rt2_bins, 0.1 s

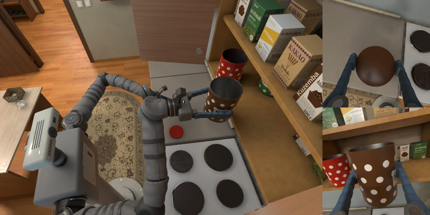R 697 -61 1554, 99 -11 -1, -11 -99 0, 103. L 622 324 1062, 64 -4 -77, -6 -100 0, 109. Camera 412 -389 2040, 12 59 -80, 97 -25 -4

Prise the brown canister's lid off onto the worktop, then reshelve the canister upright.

0 141 123 127 128 128 127 63 131 134 112 127 127 131 50
